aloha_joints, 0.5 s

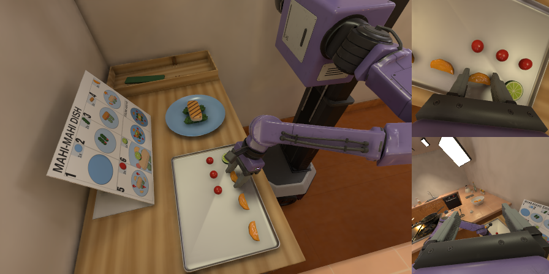R joints 166 39 56 118 56 -20 107, 371 78 554, 22 97 -7, 97 -23 -10, 94. L joints 104 97 56 129 35 72 37, 423 405 21, 37 11 -92, 28 -96 0, 49. Torso joints 731. Camera 508 701 593, -1 -64 -77, -99 10 -7
[1.809, 1.698, 0.973, 2.245, 0.619, 1.260, 0.654, 0.52, 2.894, 0.673, 0.981, 2.065, 0.971, -0.343, 1.860, 1.00, 0.731]

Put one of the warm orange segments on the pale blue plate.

[1.898, 1.604, 1.075, 2.294, 0.733, 1.410, 0.512, 0.49, 2.892, 0.673, 0.980, 2.063, 0.970, -0.345, 1.860, 1.00, 0.731]
